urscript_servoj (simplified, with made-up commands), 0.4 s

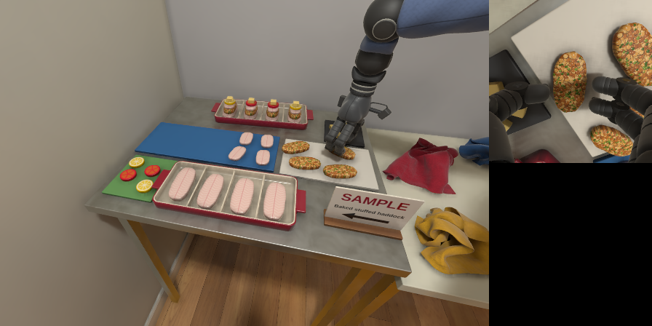R joints 132 47 -132 113 -71 22 18, 698 -341 39, 0 0 -100, -67 74 1, 49, tips 0 -37 159, 15 35 161, -15 35 161. Torso joints 532. Base. Head -2 41. Camera 139 -10 475, 75 -3 -66, -4 -100 0
servoj([2.3083, 0.8121, -2.3082, 1.9774, -1.2332, 0.3798, 0.3055])
rq_move(172)
set_thumb([0.000, -0.037, 0.159])
set_index([0.015, 0.035, 0.161])
set_middle([-0.015, 0.035, 0.161])
set_torso([0.532])
set_base([0.000, 0.000, 0.0000])
set_head([-0.0403, 0.7227])

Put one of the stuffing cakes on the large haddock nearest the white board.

servoj([2.2845, 0.8168, -2.3099, 1.9806, -1.2208, 0.3559, 0.3091])
set_middle([-0.015, 0.036, 0.161])
set_base([0.000, 0.000, 0.0002])
